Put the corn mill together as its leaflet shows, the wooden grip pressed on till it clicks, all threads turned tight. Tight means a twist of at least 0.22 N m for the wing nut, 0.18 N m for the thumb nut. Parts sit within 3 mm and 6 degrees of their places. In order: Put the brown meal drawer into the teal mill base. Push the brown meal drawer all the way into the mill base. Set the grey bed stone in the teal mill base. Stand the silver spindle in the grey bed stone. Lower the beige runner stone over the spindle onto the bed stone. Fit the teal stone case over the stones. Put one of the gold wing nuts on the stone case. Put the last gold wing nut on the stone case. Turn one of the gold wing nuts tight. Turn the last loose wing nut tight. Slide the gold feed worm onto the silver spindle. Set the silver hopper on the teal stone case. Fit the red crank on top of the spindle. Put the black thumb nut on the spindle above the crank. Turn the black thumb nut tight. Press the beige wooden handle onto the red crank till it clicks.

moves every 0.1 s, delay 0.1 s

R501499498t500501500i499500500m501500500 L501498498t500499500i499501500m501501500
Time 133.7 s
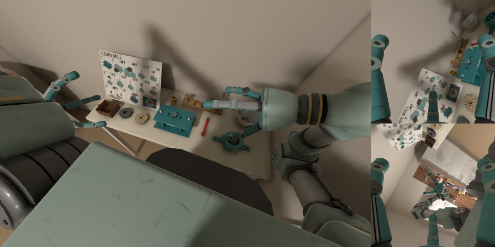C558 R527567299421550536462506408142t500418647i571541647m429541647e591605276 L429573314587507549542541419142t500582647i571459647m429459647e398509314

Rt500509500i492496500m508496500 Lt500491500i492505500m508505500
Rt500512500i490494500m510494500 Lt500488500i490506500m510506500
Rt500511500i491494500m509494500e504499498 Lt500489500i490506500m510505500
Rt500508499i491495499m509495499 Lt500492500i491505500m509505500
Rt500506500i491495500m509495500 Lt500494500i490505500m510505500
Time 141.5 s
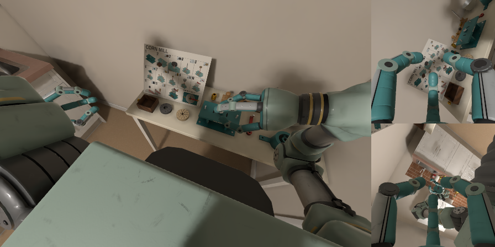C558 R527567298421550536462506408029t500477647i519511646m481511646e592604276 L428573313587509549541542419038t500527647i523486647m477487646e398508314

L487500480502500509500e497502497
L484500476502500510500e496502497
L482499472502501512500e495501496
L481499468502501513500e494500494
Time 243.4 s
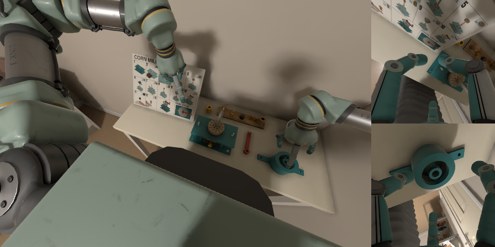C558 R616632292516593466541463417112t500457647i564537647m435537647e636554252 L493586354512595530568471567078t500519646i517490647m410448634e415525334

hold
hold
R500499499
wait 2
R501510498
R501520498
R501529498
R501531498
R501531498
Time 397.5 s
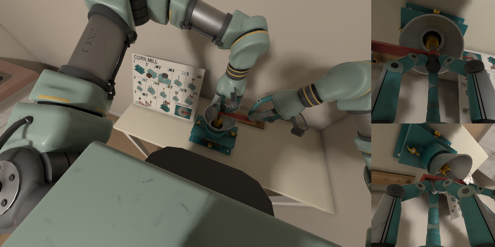C558 R566597315451585520421447532005t500489644i509505646m492506646e629582254 L539596326500600500407500464021t500518646i516491646m484491646e472518337

Rt500508497i478493486
L498498499501498500500t500491496i491507495m509506495
L498498499501496500500t500499500i499500500m501500500
L499498499501488500500t500502500i501499500m499499500
L499498499500475500500t500503500i502499500m498499500
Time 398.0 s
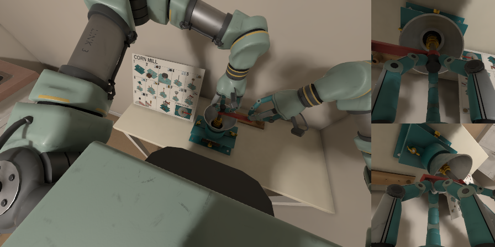C558 R566597315451585520421447532005t500488645i509505646m492506646e628582254 L539596326500600500407500463022t500519647i517490646m483491646e472518337

L499498499500459500500t500504499i503499499m497499499
L499498499500443500500t500508500i507496500m493497500
L499498499500432500500t500507500m493496500
L499499499500426500500
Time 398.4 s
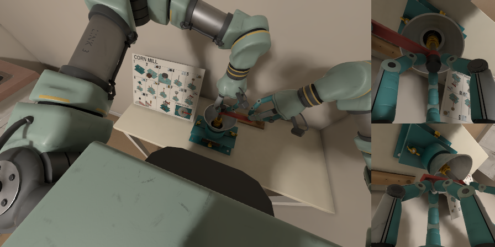C558 R566597315451585520421447532005t500488645i509506646m492505646e629582254 L539596326500600500427500431031t500524646i520489646m480489646e472518338

L499499499500423500500m498498500
L498499499500422500500
L498499499501422500500
L498499499501422500500
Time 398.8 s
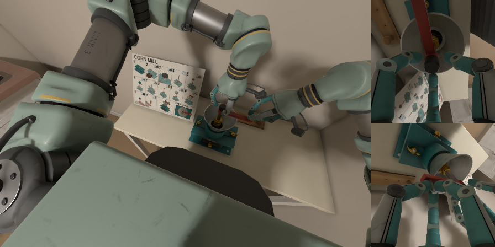C558 R566597315451585520421447532005t500488645i509506646m492505646e629582254 L539596326500600500513500401041t500529647i525486647m475485646e472520338

L498499499501422499500e499513504
L498498499500422499500
L498499499500422499500
L498498499500422499500
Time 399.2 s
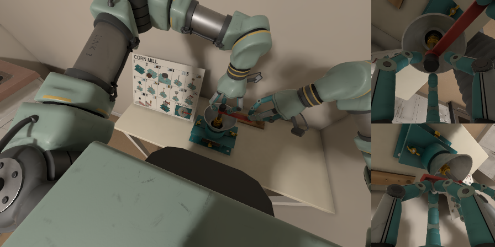C558 R566597315451585520421447532005t500488645i509506646m491505646e629582254 L539596326500600500578500437042t500529647i525486647m475485646e471523339

L499499499501422500500
L499499499500422500500
L499499499500422500500
L499499499500422500500
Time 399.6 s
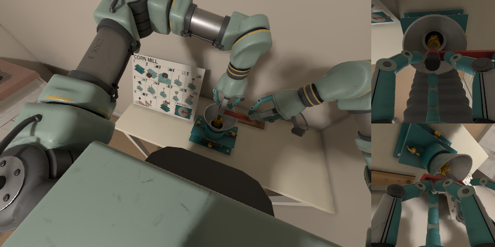C558 R566596315451585520421447532005t500488645i509506646m491505646e629582254 L539595326500600500598500519042t500529647i525486647m475485646e471526340

L498499499501423500500
L498499499500423500500
L498498499501422499500
L498499499500422499500
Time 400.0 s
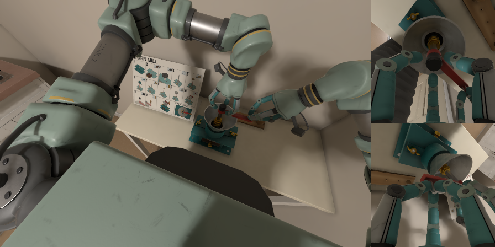C558 R566597315451585520421447532005t500488645i509506646m491505646e629582254 L539595326500600500540500592042t500529647i525486647m475485646e471531342

L498499499500422500500
L499499499500422500500
L499499499500422500500
L499499499500422500500
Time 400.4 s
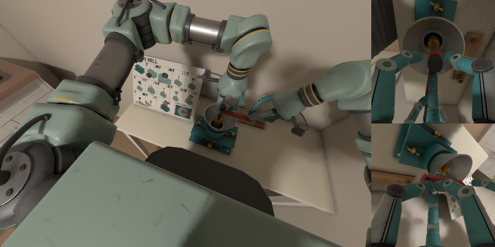C558 R566597315451585520421447532005t500488645i509506646m491505646e629582254 L539595326500600500455500589042t500529647i525486647m475485646e471536342

Ri478493486m521490485 L498499499500422500500e503521502
L498499500501422500500
L498499499501435500500
L499499499501458499500
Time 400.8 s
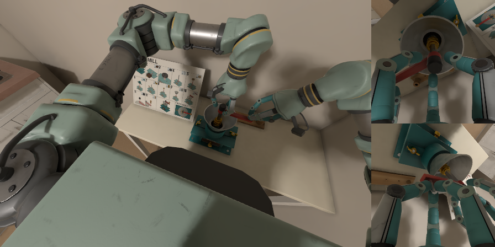C558 R566596315451585520421447532005t500488645i509506646m492505646e629582254 L539595326500600500403500524042t500529647i525486647m475485646e471542343

hold
hold
L498499499500499500500
hold
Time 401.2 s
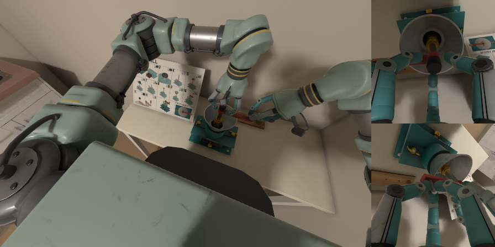C558 R566596315451585520421447532005t500488645i509506646m492505646e629582254 L539595326500600501400500498042t500529647i525486647m475485646e471543343

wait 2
L499498500500501500500t500491500i493504500m507504500
L499499500499503500500t500488500i490506500m510506500
L499499499499508500500t500488500i490506500m510506500
L498499499499514500500t500494500i495503500m506504500
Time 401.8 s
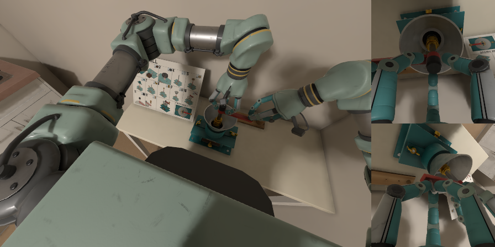C558 R566596315451585520421447532005t500488645i509506646m492505646e629582254 L539595326500600500400500500027t500521647i519489647m481489647e471543343

L498499499500527499500t500500499i495503499m499500499
L499500499500540499500t500492496i493504496m509505495
L499500499500555499500t500486493i486508492m517510491
L499499499500565500500t500483492i485509490m521511489
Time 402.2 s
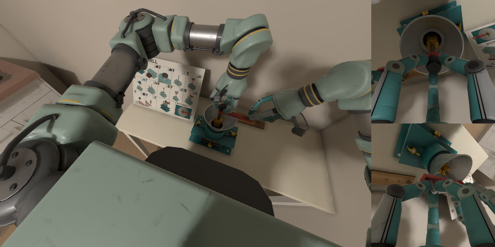C558 R566596315451585520421447532005t500488645i509506646m492505646e629582254 L539595326500600500403500524024t500520647i515491647m480489647e471541343

L499499499500572500500t500485494i487507493m518509492
L499498499500575500500t500484493i485508492m519510491
L499498499500576500500t500483492i483509490m520512489
L499498499500577499500t500482491i481509489m521513488
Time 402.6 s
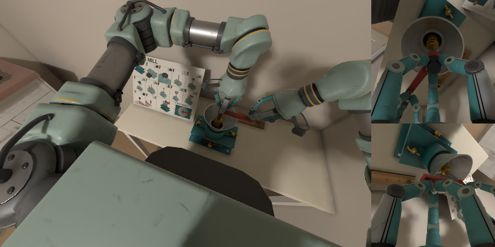C558 R566596315451585520421447532005t500488645i509506646m492505646e629581254 L539596326500600500455500589021t500519647i515493646m483489646e471535342

L499499498499577499500m520513488
L499498498499577500500
L499498498500576500500
L499498499500576500500
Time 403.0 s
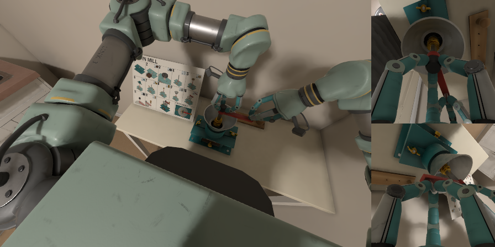C558 R566596315451585520421447532005t500488645i509506646m492505646e629581254 L539596326500600499537501593021t500518646i515493646m483489646e471530341

L499498498500576499500
L499498499500577499500
L499498498500577500500t500483492i480509488m519515488
L498498499500576500500
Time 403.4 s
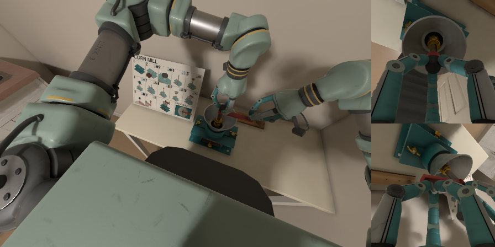C558 R566596315451585520421447532005t500488645i509506646m492506646e629581254 L539596326500600500594500533021t500518646i515492646m483489646e471526340

L499498499500576500500
L498499499500576500500
L498499499500576500500
L498499499500576500500
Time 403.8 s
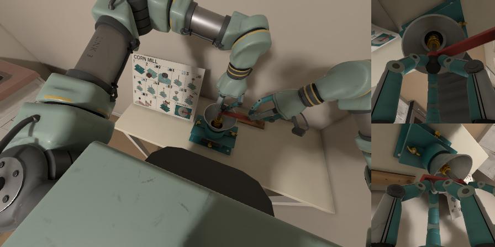C558 R566596315451585520421447532005t500488645i509506646m492506646e629582254 L539596326500600500592500461021t500518646i515492646m483489646e471523339

L498498499500576499500
L498498500500577499500
Rt501507496i478494486 L498498499500577499500
L498499500500577500500
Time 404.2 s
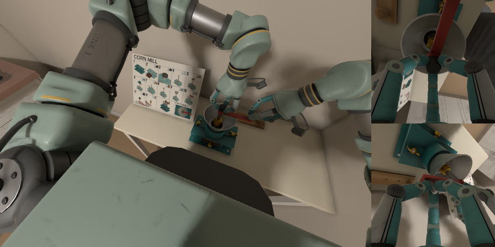C558 R566596316451585520421447532005t500489645i509506646m492506646e629582254 L539596326500600499521499402021t500518646i514492646m482489646e471520339

L498499499500576500500
L498499499500576500500
L498499499501576499500
L498499499500573499500
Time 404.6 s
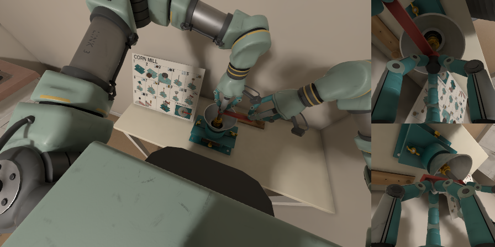C558 R566596316451585520421447532005t500489644i509506646m492506646e629582254 L539596326500600499440499420021t500518646i514492646m482489646e472518338

L498499499500553500500
Rt501506497i477493485m521490484 L498498499500530500500
Lt500488495i486505493m514512492
hold
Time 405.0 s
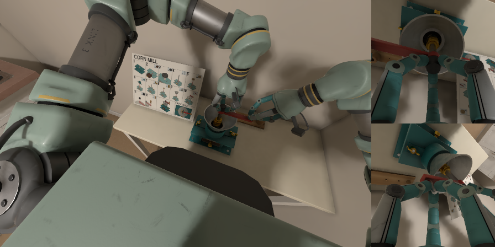C558 R566596316451585520421447532006t500488644i509506646m492506646e629582254 L539596326500600499407500464021t500518646i514492646m482489646e472517337

hold
hold
L499499499500497500500t500494498i493503497m508506497
L499499499500492500500t500500499i500501500m501500500
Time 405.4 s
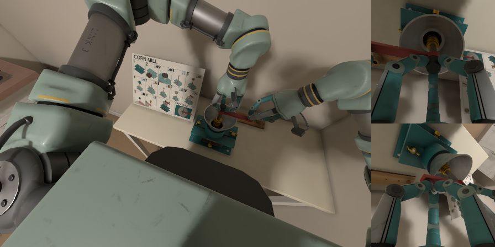C558 R566596315451585520421447532006t500488644i509506646m492506646e629582254 L539596326500600499406500465021t500518647i514491646m482490647e472517337

L499499499501481500500t500501500i501499500m499499500
L498499499501468500500t500503500i502499500m498499500
L498499499501451500500t500503500i503498500m497499500
L498499499500437499500t500508500i508495500m493497500
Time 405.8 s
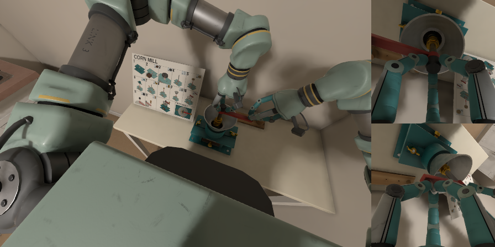C558 R566596315451585520421447532006t500488644i509506646m492506646e629582254 L539596326500600500413500450025t500520647i516491647m480488647e472517337

L498499499500428499500t500508500i508495500m494497499
L498499500500424499500m497498499
L499499500500423500500
L499498499500422500500e499511504
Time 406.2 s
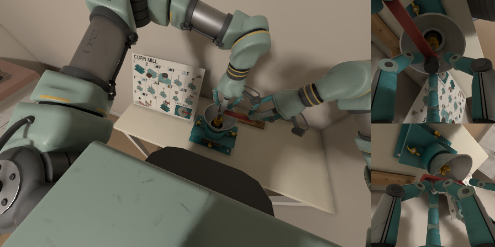C558 R566596315451585520421447532006t500488644i508506646m492505646e629582254 L539596326500600500470500405041t500529647i524486647m474485647e472519338

L499499499500422500500
L498499499500422499500
L498499499500422499500
L498499499500422499500
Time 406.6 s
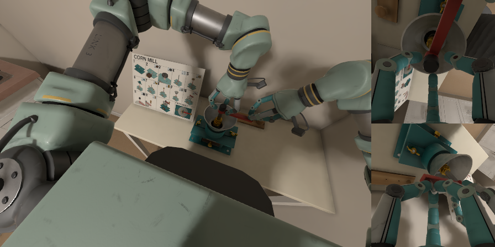C558 R566596315451585520421447532006t500488644i508506646m492505646e629582254 L539596326500600500553500415042t500529647i525486647m475485646e472522339

L498499499500422500500
L498499499500422500500
L498498499500422500500
L499499499500423500500
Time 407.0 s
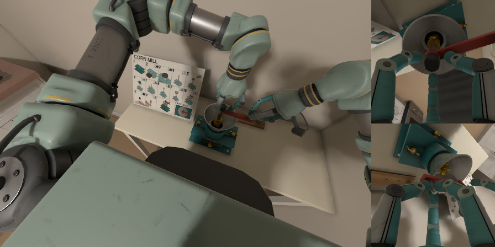C558 R566596315451585520421447532006t500488644i508506646m492505646e629582254 L539596326500600500600500497042t500529647i525486647m475485646e471526340

L499499499500423500500
L499499499500423500500
L498499499500422500500
L498499499500422500500
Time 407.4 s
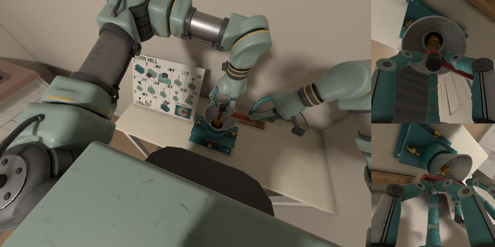C558 R566596315451585520421447532006t500488644i508506646m492505646e629582254 L539596326500600500575500566042t500529647i525486647m475485646e471528341

L498499499500422500500
L499499499500422500500
L499498499500422500500e502519503
L499498499500422499500
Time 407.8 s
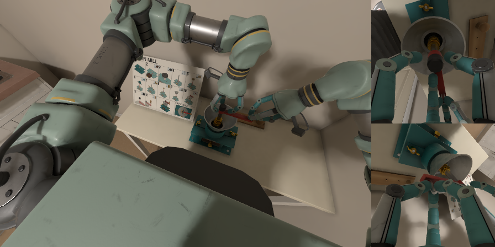C558 R566596315451585520421447532006t500488644i508506646m492505646e629582254 L539596326500600500487500599042t500529647i525486647m475485646e471534342

Rt501506498m522490484 L498499499500422499500
L498499499500422500500
L498499500500422500500
L499499500500427500500
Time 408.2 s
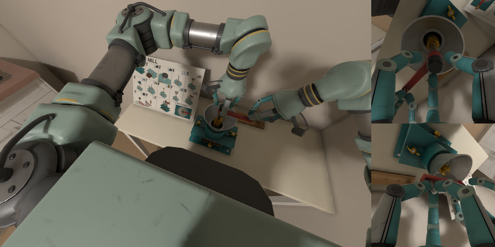C558 R566597315451585520421447532006t500488644i509506646m492505646e629582254 L539596326500600500416500554042t500529647i525486647m475485646e471540343

L499499499500447500500
L499499499500470500500
hold
L498499499
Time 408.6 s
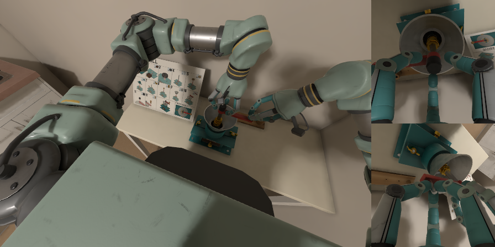C558 R566597315451585520421447532006t500488645i509506646m492505646e629582254 L539596326500600500400500502042t500529647i525486647m475485646e471543343

hold
hold
L498499499500501500500t500491500i493504500m507504500
L499499499500503500500t500487500i490506500m510506500
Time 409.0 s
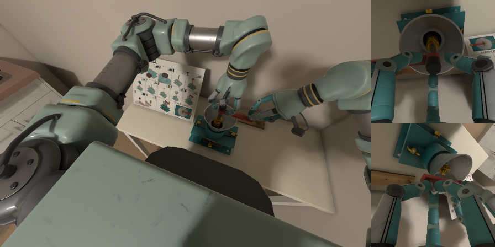C558 R566597315451585520421447532006t500488645i509506646m492505646e629582254 L539596326500600500400500499042t500529647i525486647m475485646e471544343

L499498499500508500500t500487500i490506500m510506500
L499498499500514500500t500494500i495503500m509505500
L498498499500527500500t500500499i495503499m500500499
L498499498500540500500t500492496i492505496m508505495
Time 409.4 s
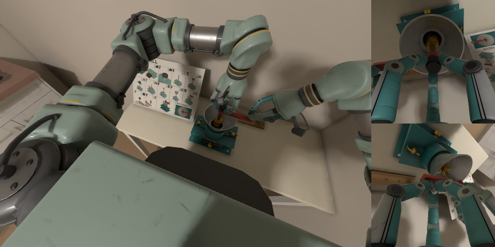C558 R566597315451585520421447532006t500488645i509506646m492505646e629582254 L539596326500600500400500509023t500519648i517490647m482489648e471543343

L498499498500555500500t500485493i485509492m516509491
L498499499500565500500t500481491i481512488m523512487
L499498499500572500500t500486494i488508493m517508492
L499498499500575500500t500485494i486509492m519509491
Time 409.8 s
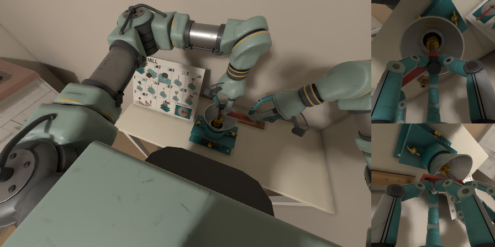C558 R566596315451585520421447532006t500488645i509506646m492505646e629582254 L539596326500600500423500564020t500518647i514492646m482491646e471539343

L499498499500576500500t500484492i484510490m520510489
L499498499500576500500t500482491i482511489m522511488
L499498498500576500500
L499498498500576500500
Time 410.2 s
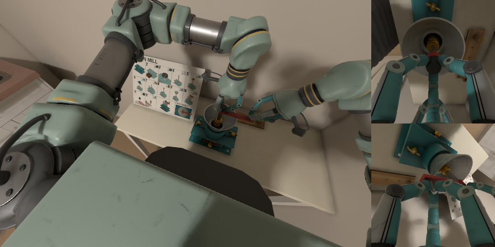C558 R566596315451585520421447532006t500488645i509506646m492505646e629582254 L539596326500600500496500600020t500518647i515492646m482490646e471533342

L499498498500576500500
L499498498500576500500
L499498498500576500500
L499498498500577500500
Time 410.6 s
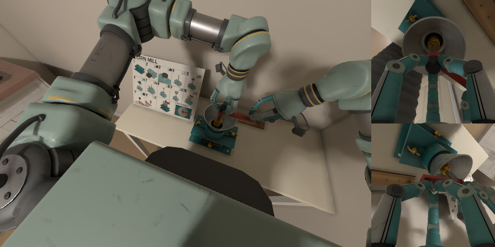C558 R566596315451585520421447532006t500488645i509506646m492505646e629581254 L539596326500600501572500569020t500517647i515492646m483490646e471529341

L499498499500577500500
L498498499500576500500
L498498499500576500500
L498498499500576500500i481511488m520513488
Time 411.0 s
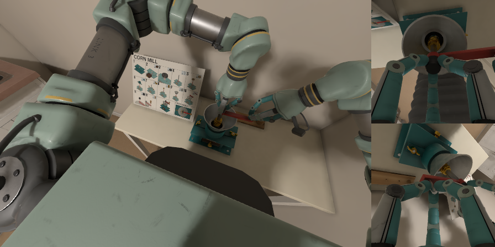C558 R566596315451585520421447532006t500488645i509506646m492506646e629582254 L539596326500600501600500491020t500517646i515492646m483489647e471525340

L498498499500576501500t500488494i487507492m515510492
L498498499500576501500
L498498499500576501500t500488495
L498498499500576500500
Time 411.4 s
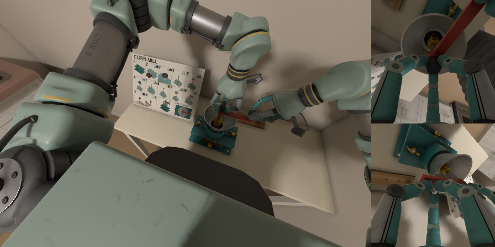C558 R565596315451585520421447532006t500488645i509506646m492506646e629582254 L539596326500600500550500414021t500517647i515491646m482490647e472521339

R499498499500500500500 L498498500500576500500t500486493i485509491m518510490
L497498500500576500500t500484493i483510490m520511489
L497498500500576500500t500483491i481511488m522512487
L497498499500576500500
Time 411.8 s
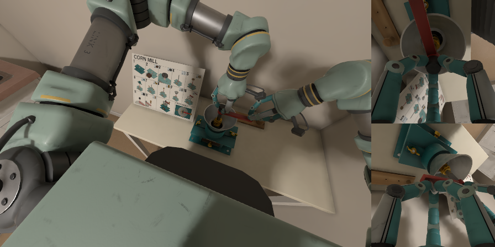C558 R565596315451585520421447532006t500488644i509506646m492506646e628582254 L539596326500600500469500405020t500517646i515491646m482490647e472519338

R499498499 L498498499500576500500m521513487
L498498499501572500500t500484492
L498498499501553500500t499487494i484510491m518511490
Lt499489495i487508493m515510492
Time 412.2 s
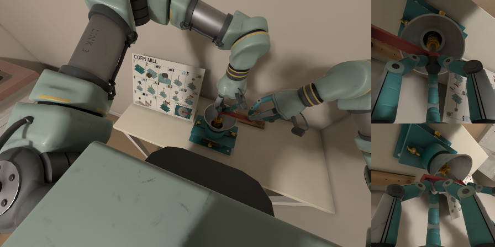C558 R566596315451585520421447532006t500488644i509506646m492506646e629582254 L539596326500600500414500449020t500517646i514491646m482490647e472518337

L498498499500512500500
Lm516510491
hold
hold
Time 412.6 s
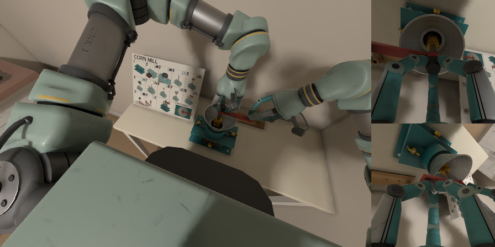C558 R566596315451585520421447532006t500488644i509506646m492506646e629582254 L539596326500600500406500465020t500517646i514491646m482490647e472517337

hold
L499498499500497500500t500494498i494504497m509505496
L499498499500493500500t500499500i499500500m501500500
L499498500500481500500t500501500i501499500m499499500
L498498500500468500500t500503500i502499500m498499500
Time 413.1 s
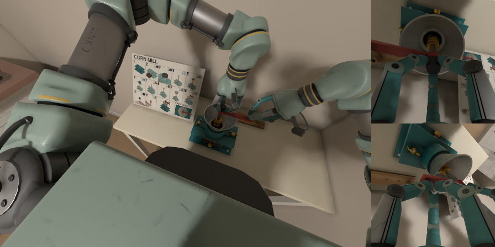C558 R566596315451585520421447532006t500488645i509506646m492506646e629581254 L539596326500600500408500461023t500518647i515490647m481489647e472517337

L498498500500451500500t500504499i503498499m497499499
L498498499500438500500t500509499i507496499m494497499
L498499499500430500500t500509500i509495500m493496500
L498499499500426500500i507497500m496498500
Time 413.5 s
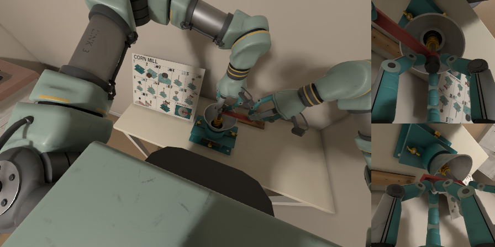C558 R566596315451585520421447532006t500488645i509506646m492506646e629581254 L539596326500600500450500413037t500526646i521487646m475486647e472518338

L499499499500425500500i504499501m499500500
L499498499501425500500e500511504
L499499499501425500500
L498499499500424500500m501500500
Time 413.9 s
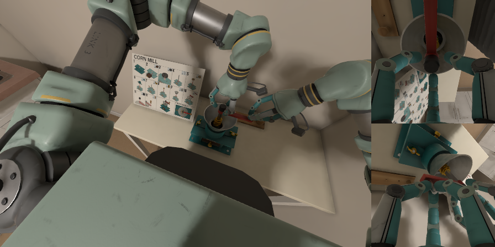C558 R566597315451585520421447532006t500488645i509506646m492506646e629582254 L539596326500600500531500405042t500529647i525485647m474486647e472521339

L498499499500424500500
L498499500500424500500
L498499499501424500500
L498499499501424500500
